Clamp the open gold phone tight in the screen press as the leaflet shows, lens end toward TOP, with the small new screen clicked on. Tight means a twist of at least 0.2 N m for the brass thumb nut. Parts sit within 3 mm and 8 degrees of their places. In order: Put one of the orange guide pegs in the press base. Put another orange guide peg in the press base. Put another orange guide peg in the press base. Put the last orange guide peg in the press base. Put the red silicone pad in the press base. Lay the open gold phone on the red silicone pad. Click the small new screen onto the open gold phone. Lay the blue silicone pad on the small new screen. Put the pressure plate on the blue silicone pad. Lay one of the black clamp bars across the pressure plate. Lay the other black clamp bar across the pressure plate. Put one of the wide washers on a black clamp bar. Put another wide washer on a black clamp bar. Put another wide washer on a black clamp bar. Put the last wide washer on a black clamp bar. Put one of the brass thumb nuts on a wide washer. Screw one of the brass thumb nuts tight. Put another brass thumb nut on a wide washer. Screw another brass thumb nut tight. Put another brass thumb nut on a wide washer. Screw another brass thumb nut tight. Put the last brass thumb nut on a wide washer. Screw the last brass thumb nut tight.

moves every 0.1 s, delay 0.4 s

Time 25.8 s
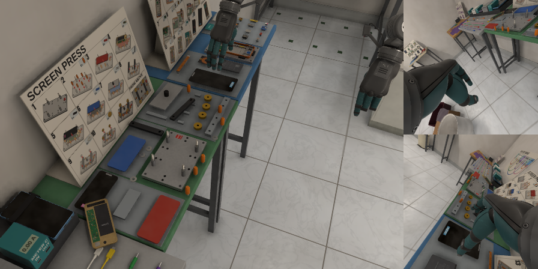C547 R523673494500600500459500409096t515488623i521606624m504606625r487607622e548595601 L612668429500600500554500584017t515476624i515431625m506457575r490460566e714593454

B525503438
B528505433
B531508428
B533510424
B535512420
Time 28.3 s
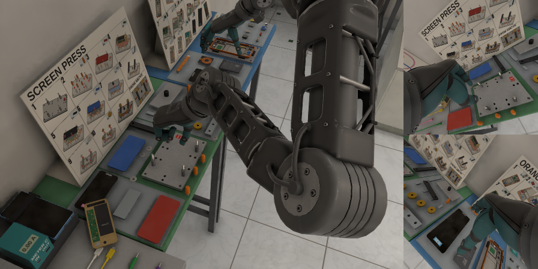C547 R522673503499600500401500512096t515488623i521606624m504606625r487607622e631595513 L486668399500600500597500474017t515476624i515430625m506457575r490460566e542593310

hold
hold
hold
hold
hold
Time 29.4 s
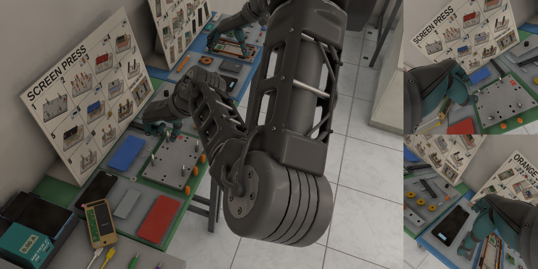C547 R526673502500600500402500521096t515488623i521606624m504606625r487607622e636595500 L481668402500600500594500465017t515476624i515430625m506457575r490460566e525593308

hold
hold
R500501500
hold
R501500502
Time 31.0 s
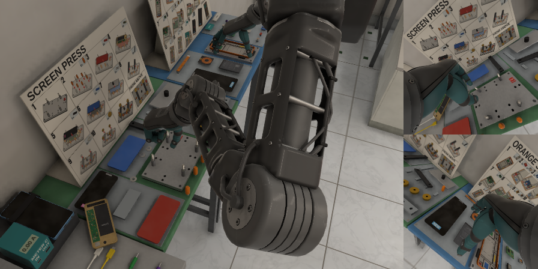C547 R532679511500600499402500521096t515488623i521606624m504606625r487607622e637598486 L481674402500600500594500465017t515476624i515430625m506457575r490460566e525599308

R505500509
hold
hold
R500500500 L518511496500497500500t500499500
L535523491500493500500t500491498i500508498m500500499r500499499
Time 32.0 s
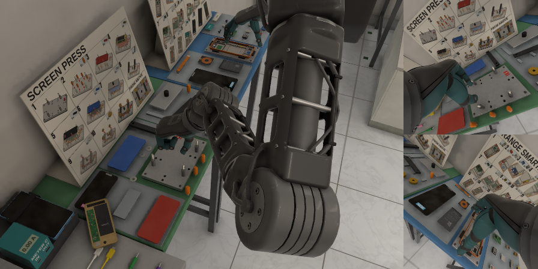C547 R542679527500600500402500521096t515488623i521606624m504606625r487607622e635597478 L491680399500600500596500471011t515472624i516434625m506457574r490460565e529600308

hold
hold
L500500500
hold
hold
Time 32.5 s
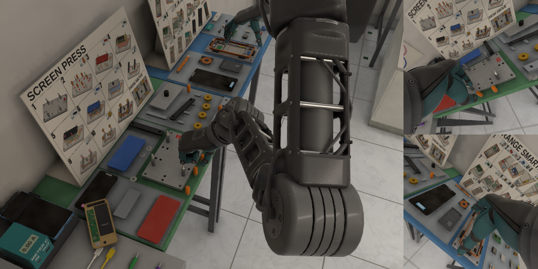C547 R542679527500600500402500521096t515488623i521606624m504606625r487607622e635597478 L501687397500600499598500478013t515473624i515433626m506457574r490460566e537602308

L500509500500499500500
L500517501
L500520501e501509506
L499516500
L499509500
hold
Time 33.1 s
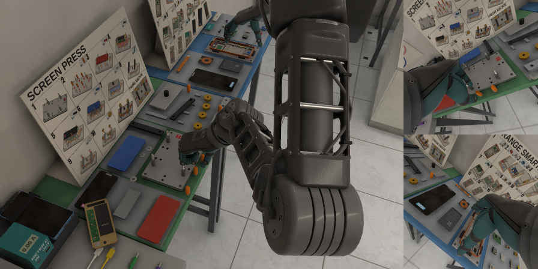C547 R542679527500600500402500521096t515488623i521606624m504606625r487607622e635597478 L501689397500600499598500479013t515473624i515433626m506457574r490460566e538602309

L502504499t500494500i501506500
hold
Li501507500
Lt500495500i500507500
Lt500496500i500506500
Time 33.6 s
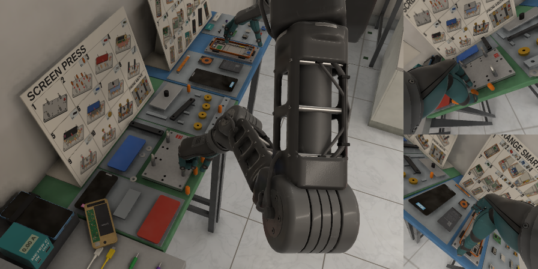C547 R542679527500600500402500521096t515488623i521606624m504606625r487607622e635597478 L501694397499600499598501478013t515473624i515433626m506457574r490460566e538605311

Lt500496500i501507500
Lt500497499i501504499
Lt501492497i502509496m500500498r500500498
Lt501486495i502514494m500500497r500500497
Lt501485495i502514494
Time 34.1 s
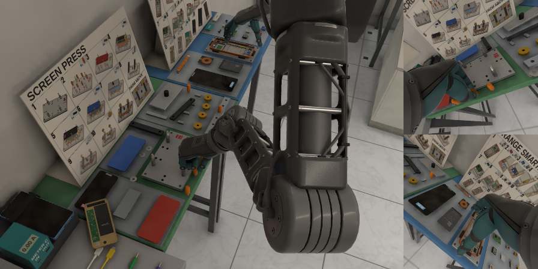C547 R542679527500600500402500521096t515488623i521606624m504606625r487607622e635597478 L501694397499600499598501478002t515466625i516442626m506457574r490460566e538606311

Li502514495m500500497r500500497
Lt502485495m500500497r500500497
Lm500500497
Lm500500497r500500497
hold
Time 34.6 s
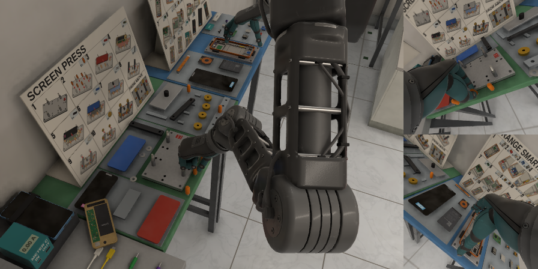C547 R542679527500600500402500521096t515488623i521606624m504606625r487607622e635597478 L501694397499600499598501478000t515465624i516444625m506456572r490459563e538606311

L499496498m501500497r500499497
L496484499
L487480504t503488496i502512495m500500497r500499498
L477486511t502492498i501508498m500500497r500499498
L477497512t502494498i500506498
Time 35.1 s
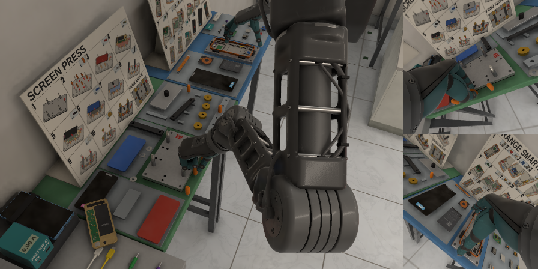C547 R542679527500600500402500521096t515488623i521606624m504606625r487607622e635597478 L501694398500600499598500478000t515465624i516444626m506455569r490459559e538606311

L488504506r500499500
L498506501
L501504500r500500501
L500502500
hold
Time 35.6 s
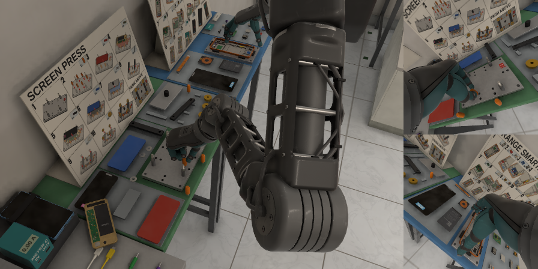C547 R542679527500600500402500521096t515488623i521606624m504606625r487607622e635597478 L493688401500600499598500479001t515465624i516443626m506455564r490458556e535607312

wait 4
L499501501
L498502502500501500500
hold
hold
L501503500
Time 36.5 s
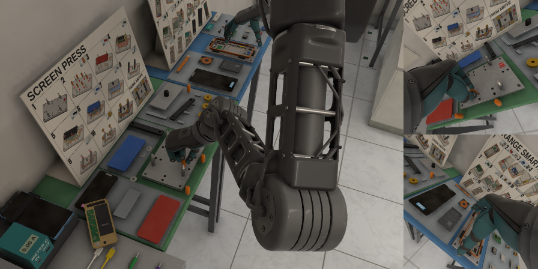C547 R542679527500600500402500521096t515488623i521606624m504606625r487607622e635597478 L493690401500600499598500479001t516466624i516443626m507455564r490458557e535608312

L500506500
Lt501493498i501507497m500500501r500500501
Lt500491498i501508497m500501500r499500500
Lt499497500m499500500
Lt499497499m500500499r500500499
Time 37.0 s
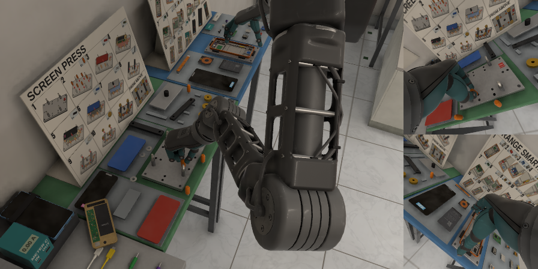C547 R542679527500600500402500521096t515488623i521606624m504606625r487607622e635597478 L492690401500600499598500478001t516465624i516443626m507455564r490458557e535608313

Lt499500502i500499502m500501510r501502509
Lt499499501m500501510
Li500501501
hold
Lt500493498i501508497m500500499r500500499
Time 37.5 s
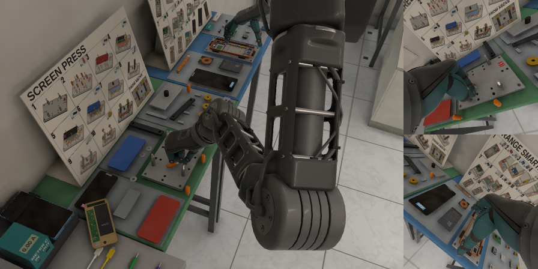C547 R542679527500600500402500521096t515488623i521606624m504606625r487607622e635597478 L492692401500600499598500478000t516460623i517448624m506455564r489458557e536609313

Lt501488496i502513495m500500497r500500497
Lt501487495i502513495
Lt501496499i501504499m500500497r500500497
Li501503499m500500497r500500497
Lt501498499i501503499m500500497
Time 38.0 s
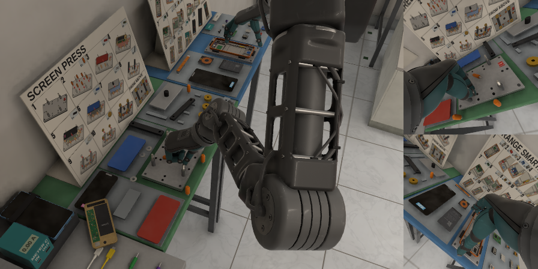C547 R542679527500600500402500521096t515488623i521606624m504606625r487607622e635597478 L492692401500600499598500478000t515460624i517448626m506457574r490460566e536609313

Lm500500497r500499498
hold
Lt500496499
hold
Lm500500501
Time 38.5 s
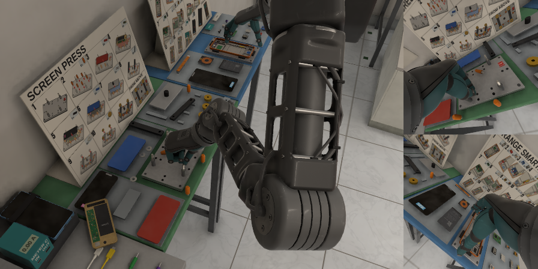C547 R542679527500600500402500521096t515488623i521606624m504606625r487607622e635597478 L492692401500600499598500478000t515460624i517448626m506456569r490460561e536609313

L498496502502505499500t500500499i500500499m500500502r500500501
L494492504505511496500t500507500i499492501m500500504r500501503
L489492506508518494500t500513500i498486500m500500506r500501505
L486496509510523492500t500513500i498486500r500501505
L485499511511525490500m500500502
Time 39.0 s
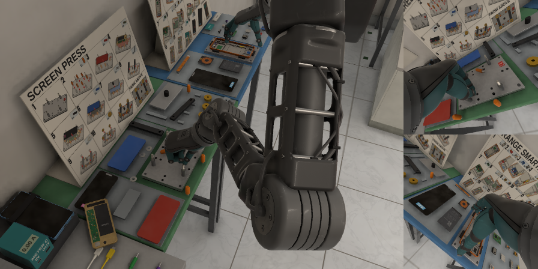C547 R542679527500600500402500521096t515488623i521606624m504606625r487607622e635597478 L492692401500600499598500478000t515460624i517448626m506456567r490459560e536609313

L485499511512525490500t500503500m500500501
L486498509511522492500
L488499507509518494500
L490500506507516494500
L491500506506515494500
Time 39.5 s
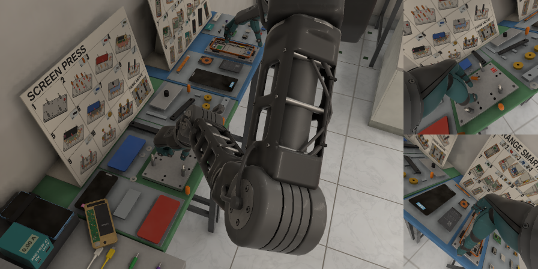C547 R542679527500600500402500521096t515488623i521606624m504606625r487607622e635597478 L488690405513599510585494448012t515473624i515434625m506457574r490460566e524600309

L491499506506514495500
L492500505506512495500
L492500505505512496500
L492500506505512496500e493509509
L494500506505511496500e500514508
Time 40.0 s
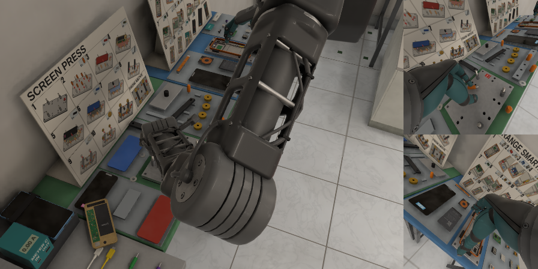C547 R542679527500600500402500521096t515488623i521606624m504606625r487607622e635597478 L483689409530594518563495422013t515473624i515433625m506457574r490460566e508593311

L497500504504509496500e502513506
L498499503503506498500e501509505
hold
hold
hold
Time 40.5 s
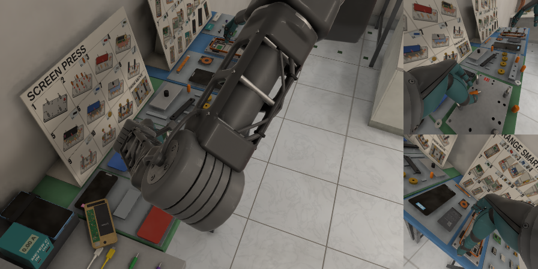C547 R542679527500600500402500521096t515488623i521606624m504606625r487607622e635597478 L479689412540589519545499411013t515473624i515433625m506457574r490460566e501595316

hold
hold
L498509501500504500500
L497517502500507500500
L498520503
L499517501500502499500
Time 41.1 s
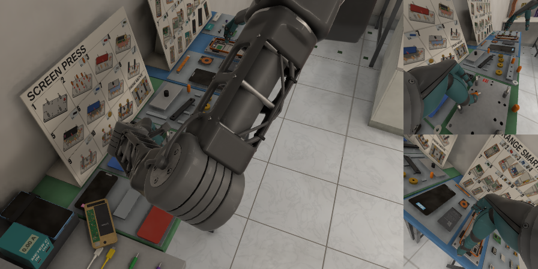C547 R542679527500600500402500521096t515488623i521606624m504606625r487607622e635597478 L478689413543588519540500408013t515473624i515433625m506457574r490460566e502597317

L500510499
hold
L501502500t499499500
Lt499494499i501506499m500500499r500500499
Lt499488497i501511497m500500497r500500497
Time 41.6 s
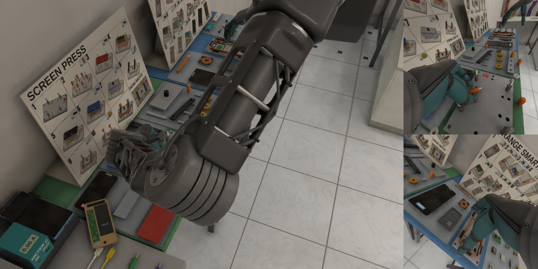C547 R542679527500600500402500521096t515488623i521606624m504606625r487607622e635597478 L477696413545588517534500406013t516473624i515433625m506457574r490460566e501602321

Lt500486496i502514496
Lt499489497i501510497m500500497r500500497
Lm500500497r500500497
Lt499498500i500502500m500500497
Lt499497499i500503499m500500497r500500497
Lt500495499i501505499m500500497r500500497
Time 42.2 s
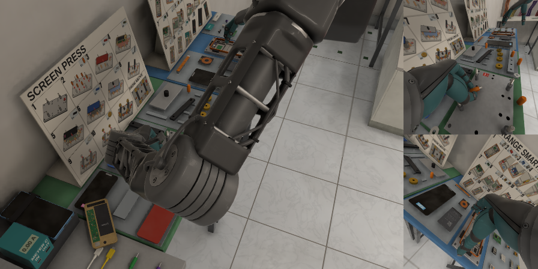C547 R542679527500600500402500521096t515488623i521606624m504606625r487607622e635597478 L478696413545588516534500406000t517465622i516442623m506457572r490460564e500603321

Lt500494498i501506498m500500497
Li501506498m500500497r500499497
Lt500492498i501508498m500500497
L501497499498500504500
L502491499495499510500m500499498r499499499
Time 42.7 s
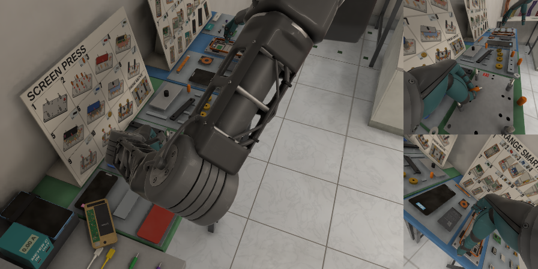C547 R542679527500600500402500521096t515488623i521606624m504606625r487607622e635597478 L478696413545588516534500406000t516464622i516442623m506456568r490460560e501603321

L502488498493499515500
L502491498493499516500t500500501i500500501r499498499e495481491
L503495500494499516500t499501501m500500501r500499500e501490493
L503496501494499516500t499504503i499497503m500501511r501502510e511501493
L504497500493499517500t499501502i500500502e522511492
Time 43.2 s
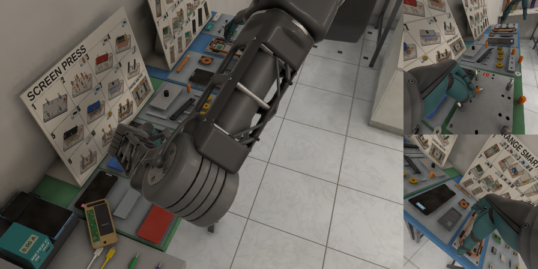C547 R542679527500600500402500521096t515488623i521606624m504606625r487607622e635597478 L478694413537592512535499406000t516459621i517447623m507456563r490458556e500600320

L502498499494499515500t499499502i500502501e523513494
Lt500496500i501505499
L499500499499500503500t500495500
Lt501495498i501506498
L500500500t501491497i501509497m500500497r500500497
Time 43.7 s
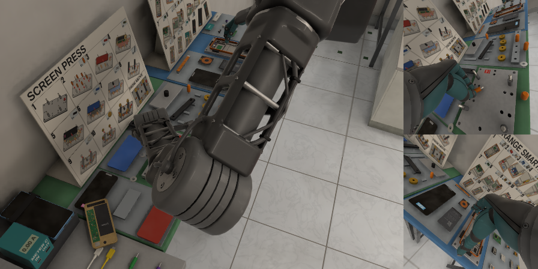C547 R542679527500600500402500521096t515488623i521606624m504606625r487607622e635597478 L478692412509600501537498407000t515462624i516444626m507457573r490460565e504597315

Lt500496498i500505498
L499500500502501495500t500499499i500502499
L498500500504502489500t500506500i499494501m500500501r500500501
L496500500506502485500t500511500i498487500m500500503r500500503
L496501500506502484500t500512500i498486500
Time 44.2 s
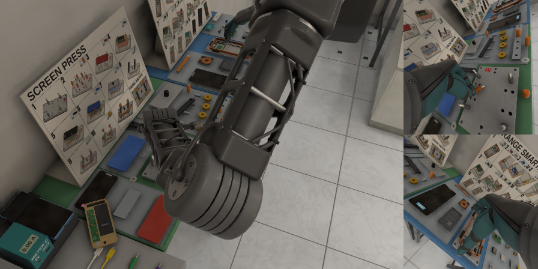C547 R542679527500600500402500521096t515488623i521606624m504606625r487607622e635597478 L478692412504600499537498407000t515459624i517448625m507456572r490460565e507599315

L496501500506501484500i499490500
L496501501507501484500
L497501501507502485500
L498502501506502487500
L499503501504501491500
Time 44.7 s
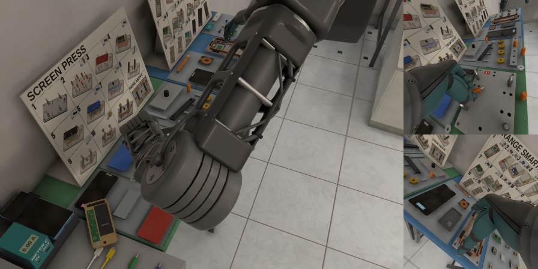C547 R542679527500600500402500521096t515488623i521606624m504606625r487607622e635597478 L477692412525597507534498406009t515470624i515436625m507456574r490460566e501596316

L500505501
L501507500
L500509500
L499508500
L500505500
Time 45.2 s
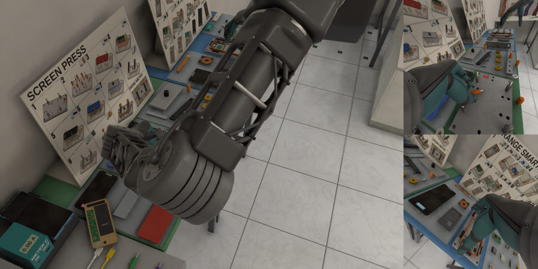C547 R542679527500600500402500521096t515488623i521606624m504606625r487607622e635597478 L477693413545588515531500405012t515473624i515434626m507456574r490460566e499599320

hold
L501502500
hold
hold
hold
L502500500501499501500t499500501
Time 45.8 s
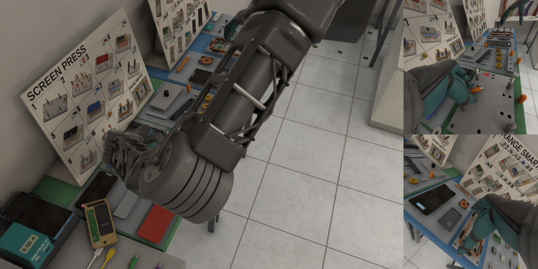C547 R542679527500600500402500521096t515488623i521606624m504606625r487607622e635597478 L477696413545588515531500405013t516473624i515434626m507456574r490460566e499601322

L503499500502499501500
L504501500
L504503501t499500500
hold
Lt499494500i500506500
Lt500494500
Li501506500
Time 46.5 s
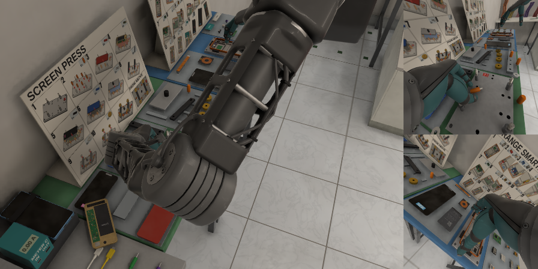C547 R542679527500600500402500521096t515488623i521606624m504606625r487607622e635597478 L477696413544588517532502405012t515472625i515434626m507456574r490460566e500601321

Lt499493500i501506500
Li501506500
Lt498493499i500506500
hold
Lt499491497i501507497r500500499
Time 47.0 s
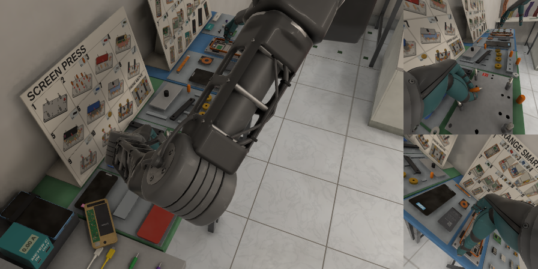C547 R542679527500600500402500521096t515488623i521606624m504606625r487607622e635597478 L478696413544588517532502405005t517468625i516440626m507456574r490460566e500601321

Lt499487496i502512495m500500497r500500497
Lt500483494i503516493
Lm500500497r500500497
Lm500500497r500500497
Lm500500497
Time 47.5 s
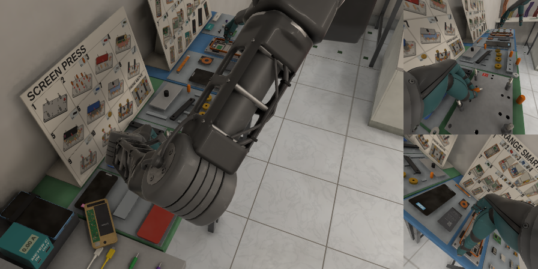C547 R542679527500600500402500521096t515488623i521606624m504606625r487607622e635597478 L478696413544588517532502405000t517465625i516444626m507456574r490460566e500602321

Lt499484494m500500497r500500497
hold
L501500501m500500497r500500497
L502496501
L502492501
L501490500t501488496i502511496m500500497r499499498
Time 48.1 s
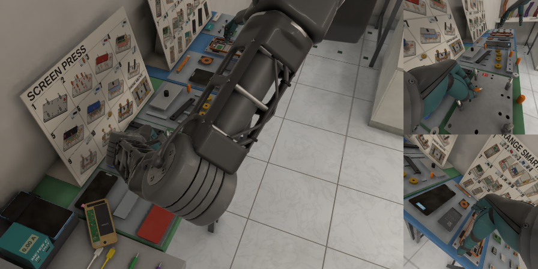C547 R542679527500600500402500521096t515488623i521606624m504606625r487607622e635597478 L478696413544588517532502405000t517464625i516445626m507456568r491460560e500602321

L501491500t501492498i501507498
L501495501m500499499r499498500
L500498501
L500499500r500499501
hold
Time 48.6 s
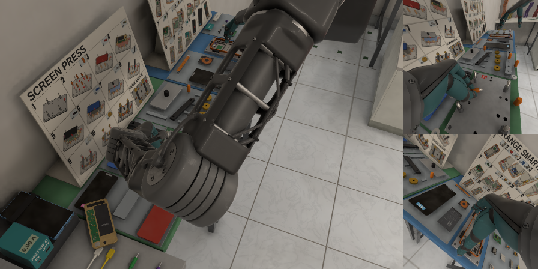C547 R542679527500600500402500521096t515488623i521606624m504606625r487607622e635597478 L479693413544588517532502405000t516464625i516444626m507456565r490459557e500600320

hold
hold
hold
L500496500498499504500
L501493499496499509500
L502493498495499514500
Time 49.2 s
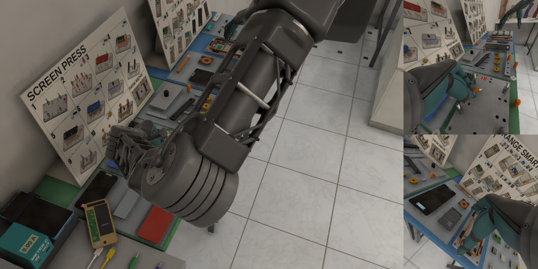C547 R542679527500600500402500521096t515488623i521606624m504606625r487607622e635597478 L479692413544588517532502405000t516464625i516443626m507455564r490458557e500599319

L502496499494499516500
L503498500494498516500
L503498500494498516500
L503499499494499516500
L502499499493499517500
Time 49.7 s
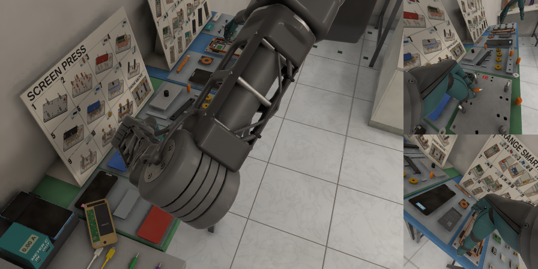C547 R542679527500600500402500521096t515488623i521606624m504606625r487607622e635597478 L479690413531594512533501406000t516464625i516443626m507455564r490458557e500595317

L501500499493498518500
L501500499493497518500t502491498i502509497m500500501
L501500498493498518500
L501499499493498519500
L501500499493498519500t501490497i501510496m500500499
